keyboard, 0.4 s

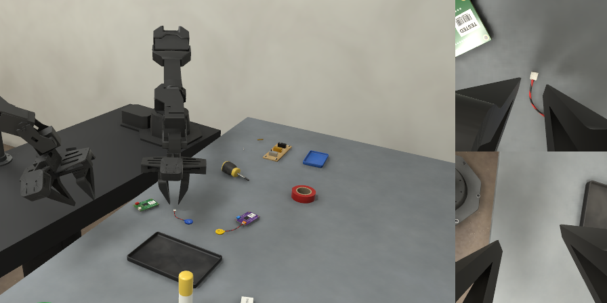R -282 553 916, 40 90 19, 92 -39 -7, 46. L -100 628 1050, 0 100 -6, 100 0 3, 19. Camera 661, 2 42 91, 100 -5 0

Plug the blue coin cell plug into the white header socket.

L> f9 i2 q2 j1
